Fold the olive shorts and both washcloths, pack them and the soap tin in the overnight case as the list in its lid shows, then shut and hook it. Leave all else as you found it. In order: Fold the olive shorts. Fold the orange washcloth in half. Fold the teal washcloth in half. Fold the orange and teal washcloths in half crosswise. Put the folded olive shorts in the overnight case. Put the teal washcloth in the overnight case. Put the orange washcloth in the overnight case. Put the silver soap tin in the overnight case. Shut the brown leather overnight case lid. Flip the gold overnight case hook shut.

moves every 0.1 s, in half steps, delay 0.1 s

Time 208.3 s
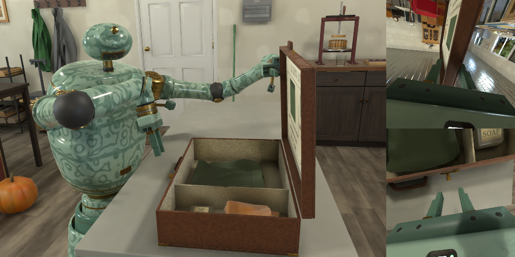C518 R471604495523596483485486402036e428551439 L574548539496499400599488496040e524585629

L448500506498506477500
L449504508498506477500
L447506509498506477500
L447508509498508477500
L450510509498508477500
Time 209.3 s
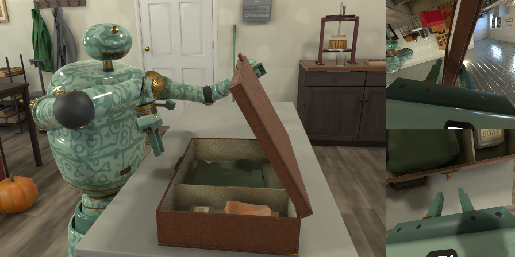C518 R471604495523596483485486402036e428551439 L547555543485500401584447487040e514592644

L453522510501506477500
L453524510501506477500
L456526507501508477500
L456528507502508476500
L456530507502508476500
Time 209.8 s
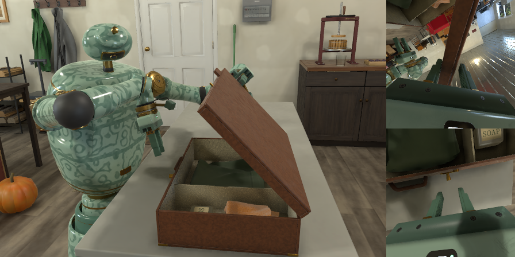C518 R471604495523596483485486402036e428551439 L535562545480505402569430483040e509593651

L458532506503508478500
L460532507503506478500
L463532507503506478500
L468530506503506480500
L472526506503504483500
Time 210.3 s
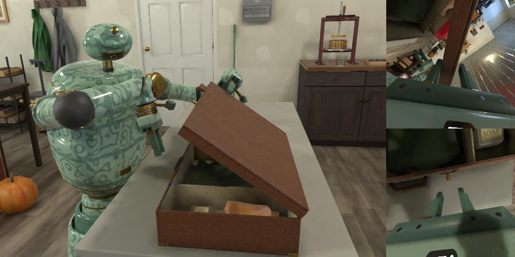C518 R471604495523596483485486402036e428551439 L525571546477512404552417477040e503594656

L478522504502504486500
L482518503503504490500
L487512502502502493500
L491506501
hold
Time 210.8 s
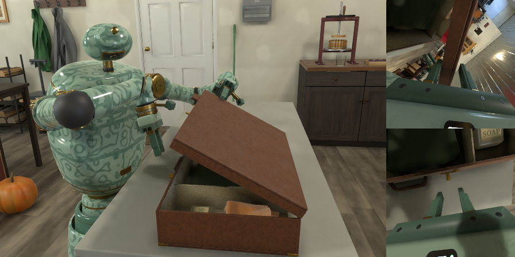C518 R471604495523596483485486402036e428551439 L521576547476516404544414475041e501595658

hold
hold
L496504501500500497500
L491510501501502492500
L485520503502502489500
L481528504502502486500
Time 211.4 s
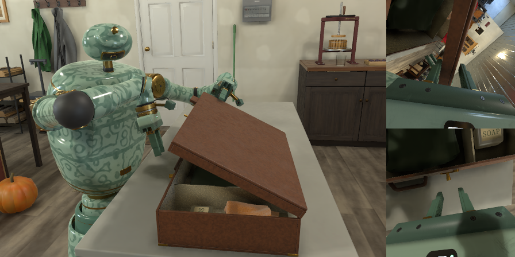C518 R471604495523596483485486402036e428551439 L519579547476518405539412473041e500596659

L476532505503502483500
L476534505503504480500e482516506
L478536504503504480500e482516506
L478536504504502482500e480512507
L480536503504502482500
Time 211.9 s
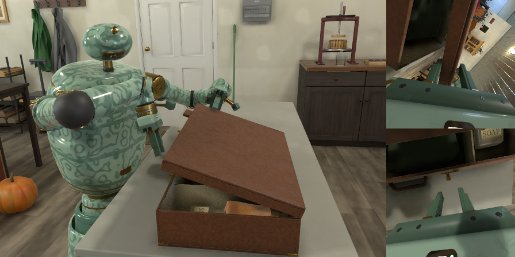C518 R471604495523596483485486402036e428551439 L514589548478525406523407470041e494600661

L482534503504502482500
L485532503504502485500
L487530502504502485500
L488530501502500486500
L490530503502500486500
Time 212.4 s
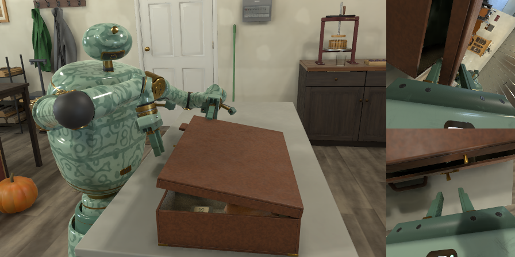C518 R471604495523596483485486402036e428551439 L511598549481531407508406468041e490602662

L490526503503502488500
L491520501503502490500
L494514502502500493500
L496510501
L497504500500500497500
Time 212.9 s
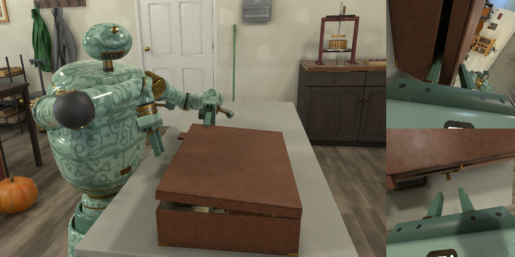C518 R471604495523596483485486402036e428551439 L509604549484534407500406466041e488602663

hold
hold
L500498503
L499498506
L499500508
L500500510
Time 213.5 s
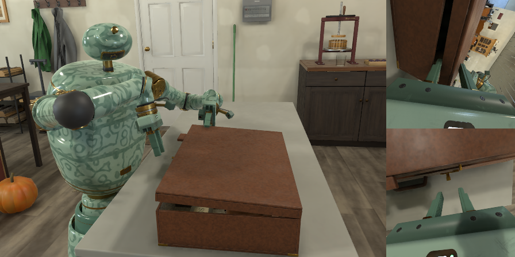C518 R471604495523596483485486402036e428551439 L509604549484534407500406466041e486603664

L501500512
L501500512
L501500512
L501498512
L500498510
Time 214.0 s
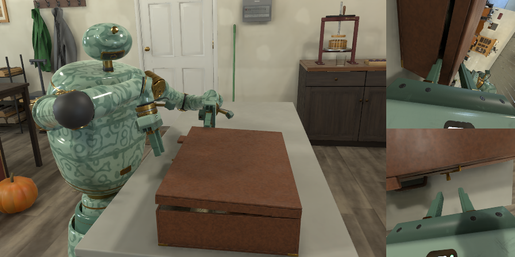C518 R471604495523596483485486402036e428551439 L510605552484534407500406466041e484604665

L500498510
L501498512
L502498513
L503496518
L502496523
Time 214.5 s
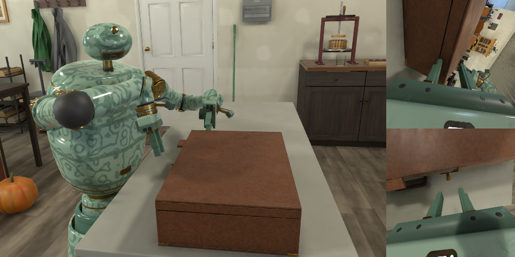C518 R471604495523596483485486402036e428551439 L510605555484534407499406466040e481604666

L503494528
L504490532
L505488534
L505488531
L504488522
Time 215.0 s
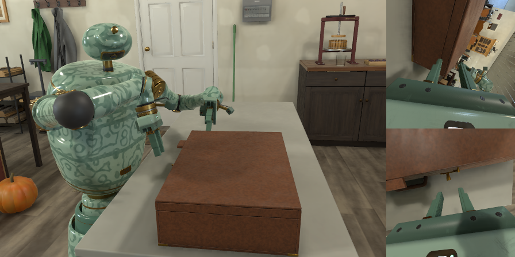C518 R471604495523596483485486402036e428551439 L511603563484534407499406466040e475605668

L501490514
L499496508
L500498503
hold
hold
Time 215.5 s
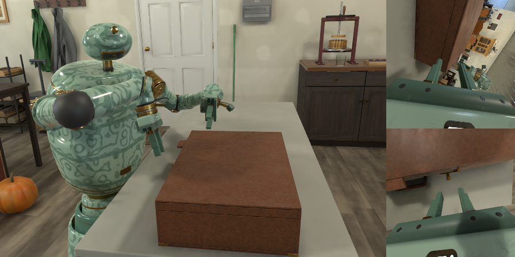C518 R471604495523596483485486402036e428551439 L512601566484534407499406466040e474605668

R502504499500500500494
R506512498500500503500
R509520499501502504500
R510524497500502507500
R512526496501500509500
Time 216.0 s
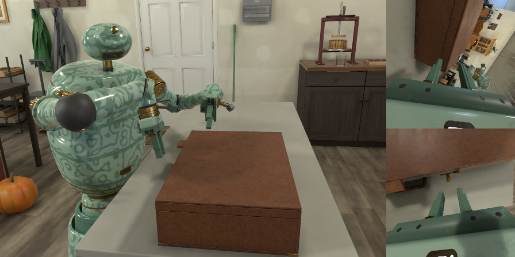C518 R472608494521596483484486402030e429554439 L512601566484534407499406466040e474605668

R512526496502500506500
R512528496502502506500
R510528497500502507500
R510528497
R509528496
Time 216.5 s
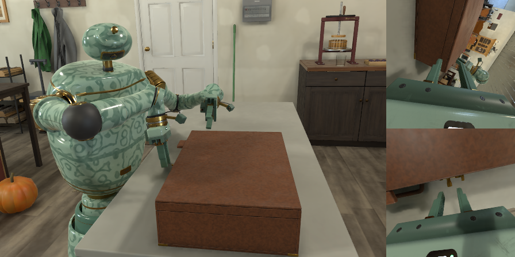C518 R476616493513598483484486402030e432560440 L512601566484534407499406466040e474605668

R506528495e500534497
R504528495
R504526495
R505522496
R503516498
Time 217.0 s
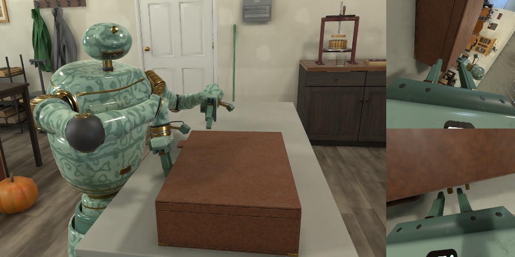C518 R477623492513598483484486402030e432568439 L512601566483534407499406466040e474605668

R502510499
R499506498
hold
hold
hold
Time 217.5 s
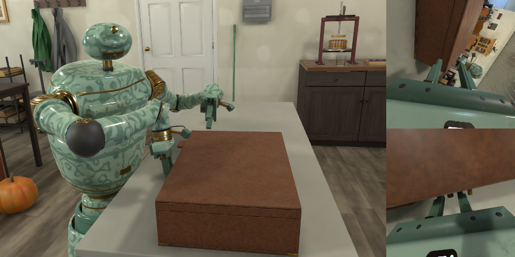C518 R478626491514598483484485402030e432569439 L512601566483534407499406466040e474605668

R498502501501500502497
R498506501
R500508500500500500497
R500508500
R498504501500500500497
hold
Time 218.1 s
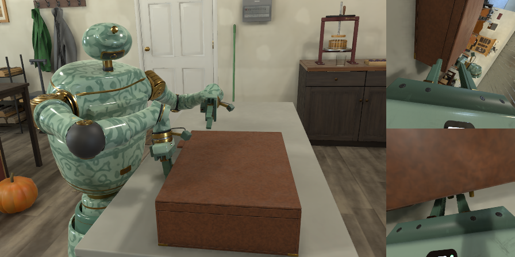C518 R478627491513598484485486402022e432570439 L512601566484534407499406466040e474605668

R500500500502500499497
R500500500
R498500501500500500497
R498498501
R500498500500500500497
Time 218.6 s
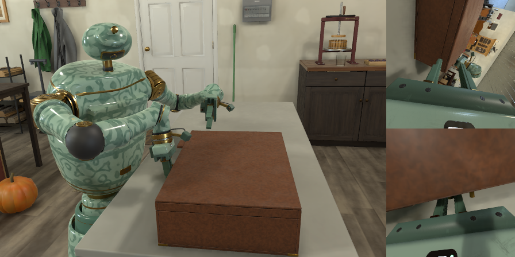C518 R478628492513598484485486402016e432571439 L512601566483534407499406466040e474605668

hold
R498500501500500500497
hold
R498498501502500499500
R500496503504500499497
R500492503506500498500
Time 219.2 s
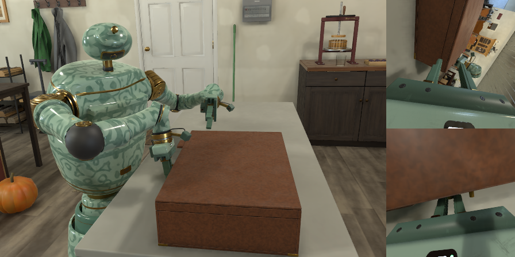C518 R478627491513598486484488402014e431571439 L512601566483534407499406466040e474605668

R499488506509500499500
R498486504509500499500
R500486503509500499500
R498486501510500497500
R497484500512500499497
